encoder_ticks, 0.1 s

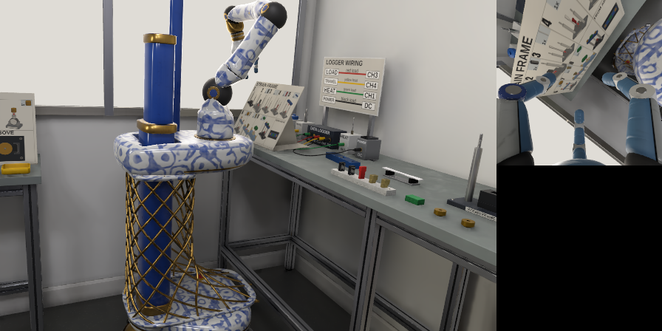R joints 38 37 127 115 131 -90 94, 293 240 1163, 34 2 -94, -94 -3 -34, 81, tips 0 -48 147, 42 24 147, -42 24 147. Torso joints 530. Base. Camera -535 -1439 1190, 45 86 -23, 89 -44 7
2480,2468,3493,3362,3543,1028,3122,81,0,-48,147,42,24,147,-42,24,147,530,0,0,2048

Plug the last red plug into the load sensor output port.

done
